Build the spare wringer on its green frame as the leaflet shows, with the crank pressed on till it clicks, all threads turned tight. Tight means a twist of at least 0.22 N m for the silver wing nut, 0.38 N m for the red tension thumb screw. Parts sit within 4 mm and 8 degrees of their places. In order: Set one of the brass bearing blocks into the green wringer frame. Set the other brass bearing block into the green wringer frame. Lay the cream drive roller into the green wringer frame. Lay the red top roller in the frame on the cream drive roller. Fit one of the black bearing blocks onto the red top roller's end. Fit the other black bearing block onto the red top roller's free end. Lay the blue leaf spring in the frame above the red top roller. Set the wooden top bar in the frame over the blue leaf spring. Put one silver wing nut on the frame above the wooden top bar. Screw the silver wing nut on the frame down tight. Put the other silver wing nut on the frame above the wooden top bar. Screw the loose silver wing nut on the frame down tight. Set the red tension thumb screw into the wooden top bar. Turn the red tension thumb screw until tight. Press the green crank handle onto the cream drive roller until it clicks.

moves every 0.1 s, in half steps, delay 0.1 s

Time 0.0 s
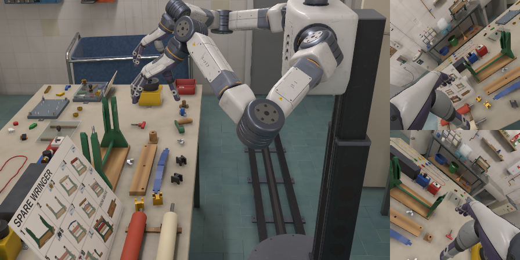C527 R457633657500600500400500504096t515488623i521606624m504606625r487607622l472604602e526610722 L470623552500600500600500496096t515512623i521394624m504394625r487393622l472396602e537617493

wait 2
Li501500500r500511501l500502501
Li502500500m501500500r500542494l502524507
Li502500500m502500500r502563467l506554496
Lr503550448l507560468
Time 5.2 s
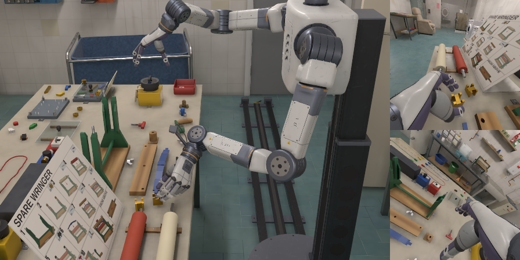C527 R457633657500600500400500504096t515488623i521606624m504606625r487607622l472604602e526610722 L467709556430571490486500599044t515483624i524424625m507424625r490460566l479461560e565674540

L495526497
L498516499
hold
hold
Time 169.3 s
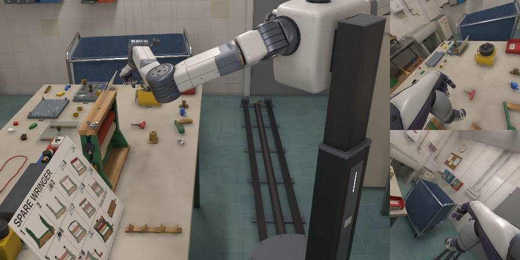C527 R590635793469587539447450569052t515513624i524580625m507580625r490540566l478539559e694594727 L442666678525595517573494432038t515490624i515417626m507456574r490460566l479461560e474622577

L559578438520522479500e525510423
L562580438520524479500
L561578439518524478500
L564580438519524476500
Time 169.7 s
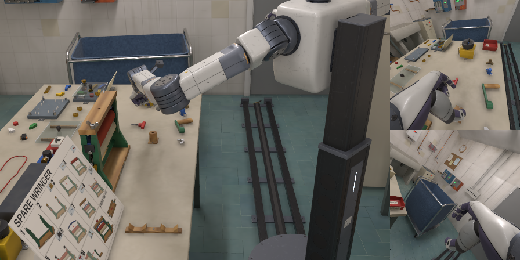C527 R590635793469587539447450569052t515513624i524580625m507580625r490540566l478539559e694594727 L454680667540589524561494421038t515490624i515417626m507456574r490460566l479461560e479625561

L561578439518522478500
L560576441520522479500
L557570446519522481500
L546556459515518485500
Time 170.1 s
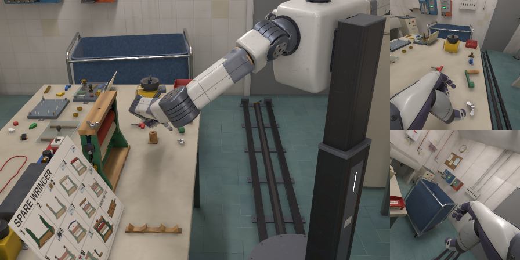C527 R590635793469587539447450569052t515513624i524580625m507580625r490540566l478539559e694594727 L469698654559576527545498411038t515490624i515417626m507456574r490460566l479461560e486631552

L532538474510512489500
L514518487
hold
L500500500
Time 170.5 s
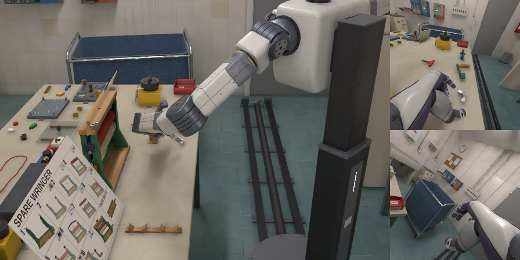C527 R590635793470587539447450569052t515513624i524580625m507580625r490540566l478539559e694594727 L475704649565570528538501408038t515490624i515417626m507456574r490460566l479461560e492638551

hold
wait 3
L507508513498502499500
L514518525
L521526533498500499500
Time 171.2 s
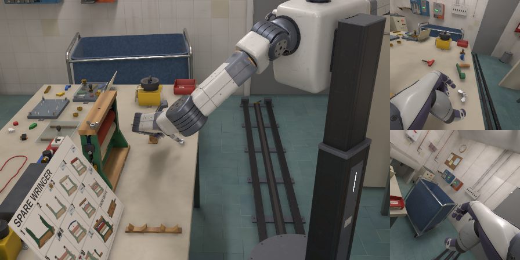C527 R590635793470587539447450569052t515513624i524580625m507580625r490540566l478539559e694594727 L475705649566571527538500407038t515490624i515417626m507456574r490460566l479461560e491638552

L521530533496500498500
L517532527
L509532518
L507530508
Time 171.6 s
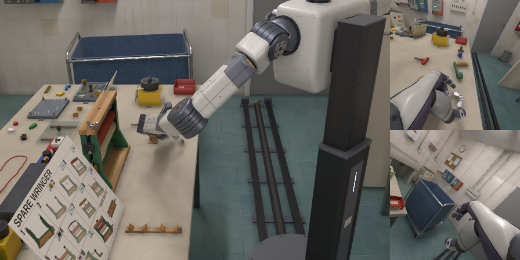C527 R590636793470587539447450569052t515513624i524580625m507580625r490540566l478539559e694594727 L479711656567570525537498407038t515490624i515417626m507456574r490460566l479461560e492643557

L504524505
L502516501
hold
hold
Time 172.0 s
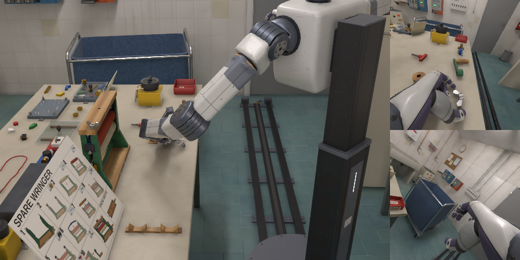C527 R590635793470587539447450569052t515513624i524580625m507580625r490540566l478539559e694594727 L480715657567570525538498407038t515490624i515417626m507456574r490460566l479461560e494647560

hold
Lt500494500i500506500
Lt500488500i500512500
Lt500488500
Lt500498500i500502500
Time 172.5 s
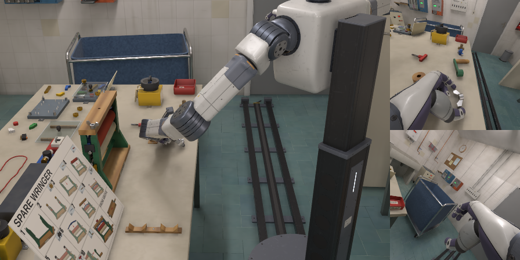C527 R590635793470587539447450569052t515513624i524580625m507580625r490540566l478539559e694594727 L480716657566570526538499407030t515484625i516421626m507456574r490460566l479461560e494647560

Lt500493498i500508498m500500499r500500498l500500499
Lt501486497i501515497m500500497r500500497l501500497
Lt501484496i501517496
Lt501484497i501518496m500500497r500500497l501499497
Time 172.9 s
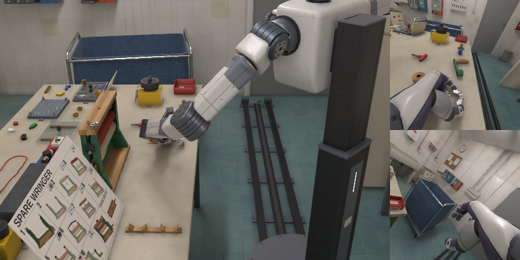C527 R590635793470587539447450569052t515513624i524580625m507580625r490540566l478539559e694594727 L480716657566570526538499407023t515479624i516426625m507456572r490460564l479461558e494647560

Lm500500497r500500497
Lm500500497l500500498
Lm500500497r500500497l500500498
hold
L501490498m500500497r500499497l500499498
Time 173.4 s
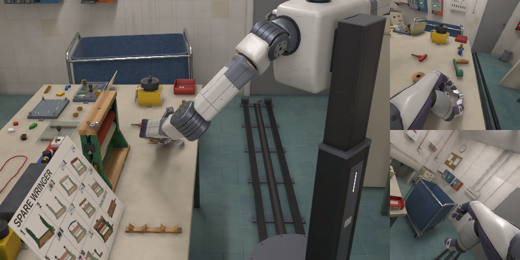C527 R590635793469587539447450569052t515513624i524580625m507580625r490540566l478539559e694594727 L480716657566570526538499407023t515479624i515426625m507456568r490460560l479460555e494647560

L499468497e483474485
L496440500497498501500t500486497i502515497m500500497l500499498
L489420499495498504500t500492499i502509499m500499498r499499498
L483406498491496509500t500493499i502507499r499499499
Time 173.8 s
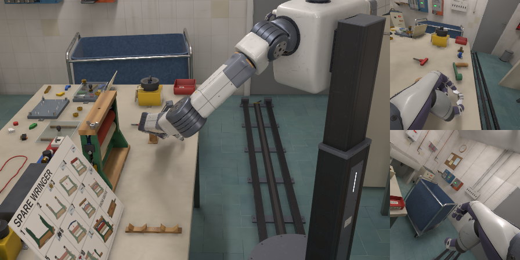C527 R590636793470587539447450569052t515513624i524580625m507580625r490540566l478539559e694594727 L479707657566571525538497408023t515479624i515426625m507456564r490459557l479459552e491642557

L475394496489494512500t500491499i501509499m500499499r499499499
L473390495486492513500t501489498i501511498r500498499
L471388494485492515500t501487498i501513498
L471390496485492515500t501486497i501515497
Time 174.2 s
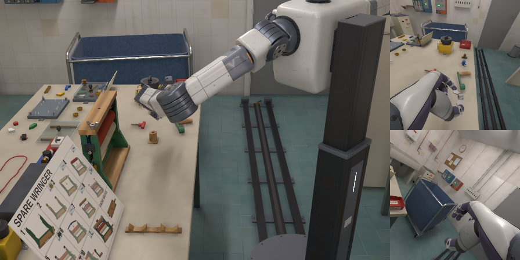C527 R590635793470587539447450569052t515513624i524580625m507580625r490540566l478539559e694594727 L474686656558579522543493410024t515480624i515426625m507455563r490457556l478459551e485627551

L471388496485492515500t501484497i501516497
L471388496485492515500t502483496i502517496
L471386496485492515500
L468398497483492516500
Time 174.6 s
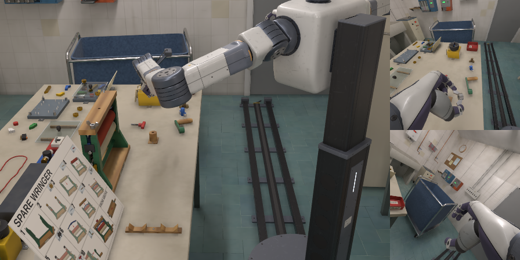C527 R590635793470587539447450569052t515513624i524580625m507580625r490540566l478539559e694594727 L467663655547587516549489414023t515479624i515427625m507455563r490457556l478459551e482614548

L462414496481490519500
L455438495477488522500
L451464495475486526500
L449484494473486526500e483498536
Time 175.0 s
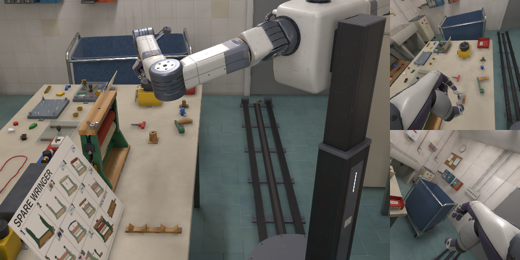C527 R590635793470587539447450569052t515513624i524580625m507580625r490540566l478539559e694594727 L459647653533594506558485420023t515479624i515427625m507455563r490457556l478459551e479610551

L451496495473488526500t501485497i502515497e484498535
L449498494475488527500t501483496i502517496
L448500496475486527500
L450500496475486527500
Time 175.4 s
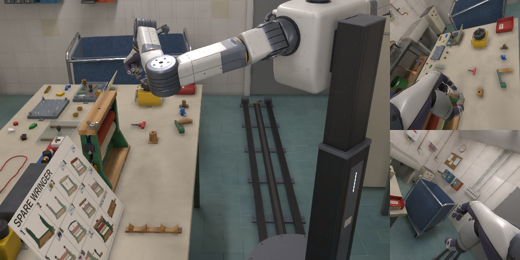C527 R590636793470587539447450569052t515513624i524580625m507580625r490540566l478539559e694594727 L449646651517598492567482428023t515479624i516427625m507455563r490457556l478459551e476609558

L449502494475486527500
L449502494475486527500
L449502494473486526500t501489498i501512498
L450502496473486526500t501487497i501513497
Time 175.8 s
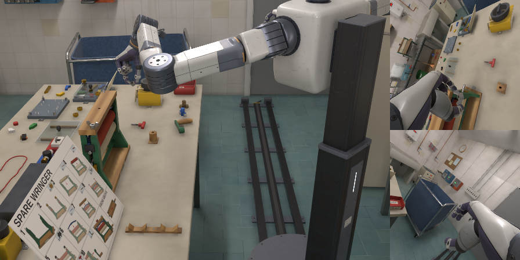C527 R590635793470587539447450569052t515513624i524580625m507580625r490540566l478539559e694594727 L436646649498596473578484440023t515479624i516427625m507455563r490457556l478459551e473610566

L448502496475486527500t501489498i501511498
L449502494475488527500t500487497i501513497
L449504494475488527500t501485497i502515497
L449504494474486529500t501483496i502517496
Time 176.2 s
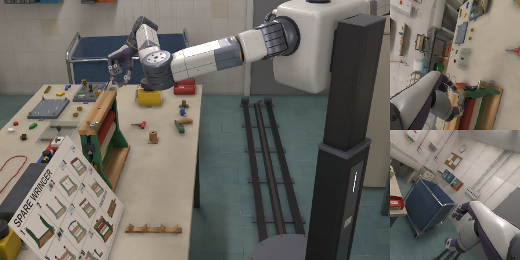C527 R590636793470587539447450569052t515513624i524580625m507580625r490540566l478539559e694594727 L426646648486589457585488449024t515480624i515427625m507455563r490457556l478459551e471611575

L448504496474486529500t501484497i501515497
L453504496476488524500t501486498i501513498
L462502496481490519500t501488498i501511498
L475502496486494513500t501490498i502510498l500499499
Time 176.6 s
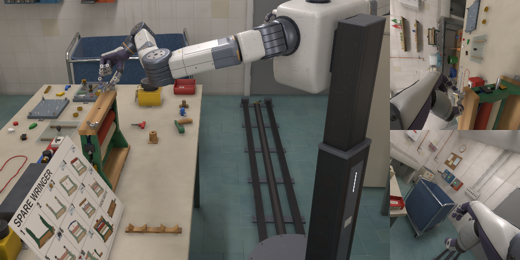C527 R590636793470587539447450569052t515513624i524580625m507580625r490540566l478539559e694594727 L414647645475575438592497460024t515480624i515426625m507455563r490457556l478459551e471612585

Lt500493499i501508499
hold
L500500500i500507499r500500501l500501501
Lm500500501
L500500500
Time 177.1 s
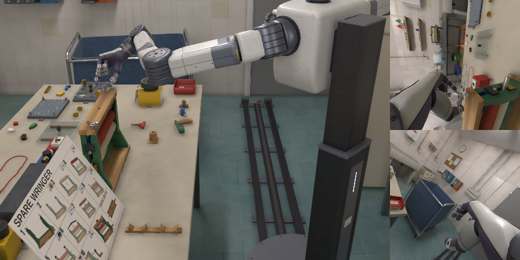C527 R590635793470587539447450569052t515513624i524580625m507580625r490540566l478539559e694594727 L412647645473571435592500462024t515480624i515426626m507455563r490457556l478458551e471612588

hold
hold
L500502500500496504500
L499506502500494509500
L499510502498494508500
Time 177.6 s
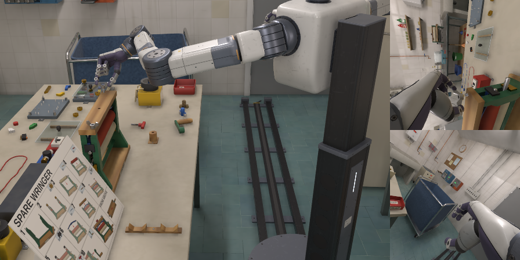C527 R590635793470587539447450569052t515513624i524580625m507580625r490540566l478539559e694594727 L412647645473570434593501463024t515480624i515426625m507455564r490457556l478459552e471613588

L499510502499496506500
hold
hold
hold
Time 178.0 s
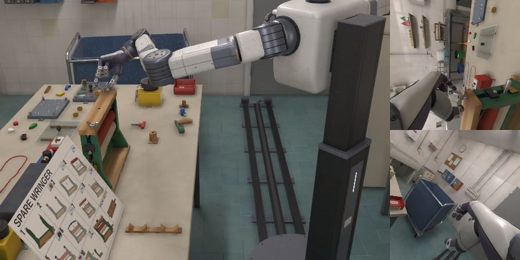C527 R590635793470587539447450569052t515513624i524580625m507580625r490540566l478539559e694594727 L412648645472569433594505465024t515480624i515426625m507455564r490457556l478459552e471614589

hold
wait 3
L498500499499502497500
L498502499
L500504500
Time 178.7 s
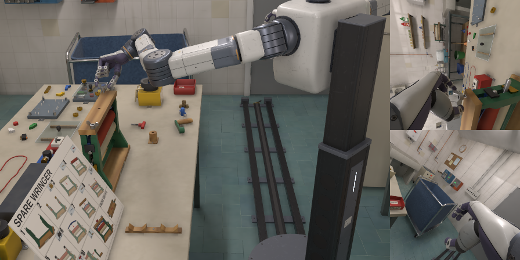C527 R590635793470587539447450569052t515513624i524580625m507580625r490540566l478539559e694594727 L412648645472569433594504465024t515480624i515426625m507455564r490457556l478459552e471614589

L500508500
L500510500
L500510500
Lt503491498i502510498
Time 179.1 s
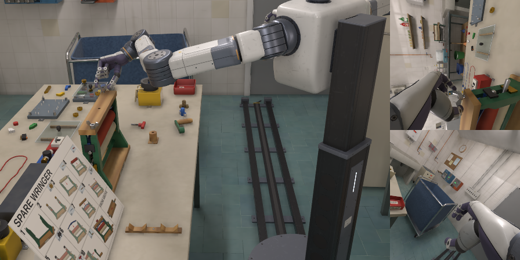C527 R590635793469587539447450569052t515513624i524580625m507580625r490540566l478539559e694594727 L411649645472569433593503465024t513480624i515426625m507455564r490457556l478459552e471614589

Lt504489499i502512498m500500499
Lt504488498i502513497r500500499
L501506503t505486498i502515497l501499499
Lt505484497i502516497
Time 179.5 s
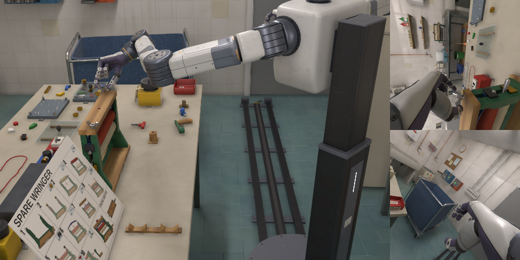C527 R590635793469587539447450569052t515513624i524580625m507580625r490540566l478539559e694594727 L411650645472569433593504465024t512480624i515426625m507455563r490457556l478459552e471614589

Lt505483497i502517497
hold
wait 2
L498494499
L498488499e496486498
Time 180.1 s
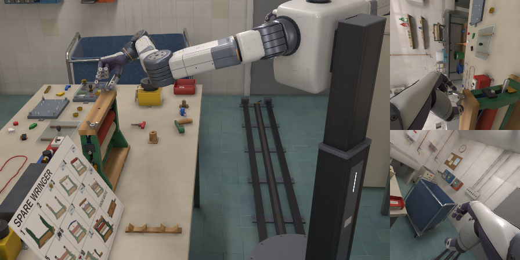C527 R590635793469587539447450569052t515513624i524580625m507580625r490540566l478539559e694594727 L412650645472569433593503464024t514480624i515427625m507455563r490457556l478458551e471614589

L498488499t503485497i502513497
Lt501483496i502514496
Lt500481496i502515497
Li501515497
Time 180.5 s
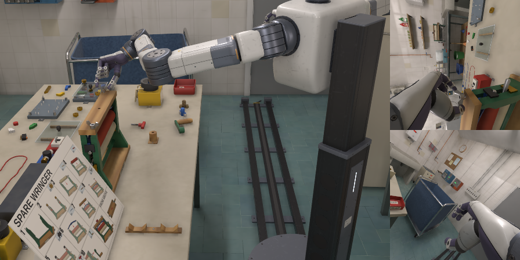C527 R590636793470587539447450569052t515513624i524580625m507580625r490540566l478539559e694594727 L411649645472569433593503464024t517481625i516428625m507455563r490457556l478458551e471613589

Lt500488498i501511498
Lt500493499i500507499
hold
Lr500500501l500501501
